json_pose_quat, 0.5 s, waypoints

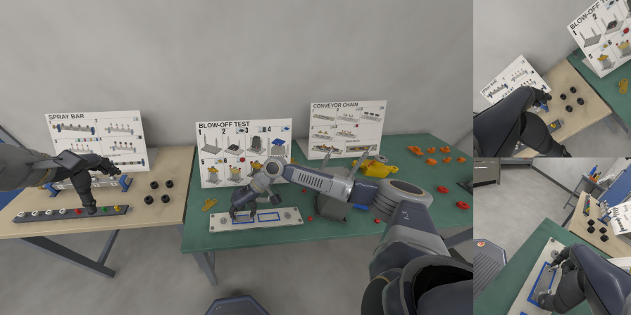R 407 -63 37, -16 -2 -99, -1 100 -2, 36, tips 15 11 124, 15 80 125, 6 45 62, -10 42 56, -22 42 51. L 394 298 278, 0 0 -100, -100 0 0, 96, tips 15 12 123, 21 -106 124, 4 -106 125, -13 -107 122, -28 -104 102. Base. Camera 116 -8 607, 73 -8 -67, -11 -99 0
{"right": {"position": [0.407, -0.063, 0.037], "rotation": [0.082, 0.002, -0.997, 0.009], "gripper": 0.036, "thumb": [0.015, 0.011, 0.124], "index": [0.015, 0.080, 0.125], "middle": [0.006, 0.045, 0.062], "ring": [-0.010, 0.042, 0.056], "little": [-0.022, 0.042, 0.051]}, "left": {"position": [0.394, 0.298, 0.278], "rotation": [0.001, 0.707, -0.707, 0.000], "gripper": 0.096, "thumb": [0.015, 0.012, 0.123], "index": [0.021, -0.106, 0.124], "middle": [0.004, -0.106, 0.125], "ring": [-0.013, -0.107, 0.122], "little": [-0.028, -0.104, 0.102]}, "base": [0.000, 0.000, 0.000]}

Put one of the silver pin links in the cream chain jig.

{"right": {"position": [0.406, -0.063, 0.034], "rotation": [0.082, -0.001, -0.997, -0.003], "gripper": 0.021, "thumb": [0.015, 0.014, 0.124], "index": [0.015, 0.077, 0.125], "ring": [-0.011, 0.042, 0.057], "little": [-0.021, 0.042, 0.051]}}
